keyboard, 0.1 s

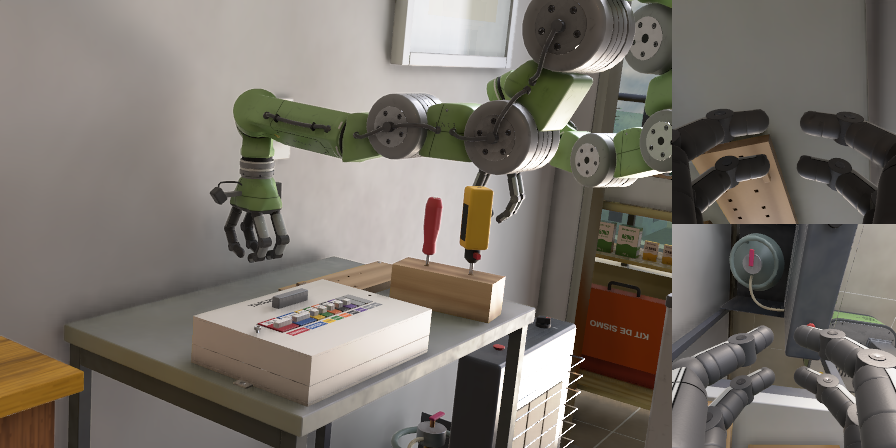R 362 348 1863, 0 100 0, 90 0 -44, 14, tips 19 -15 146, 18 15 147, -18 15 147, -18 -16 147. L -111 403 1546, 4 100 2, -62 1 78, 20, tips 18 18 130, 18 -18 131, -18 -18 131, -18 18 130. Base. Camera 1313, 2 21 98, 100 -8 0

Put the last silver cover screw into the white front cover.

R> x1 L> d12 f1 w13 e7
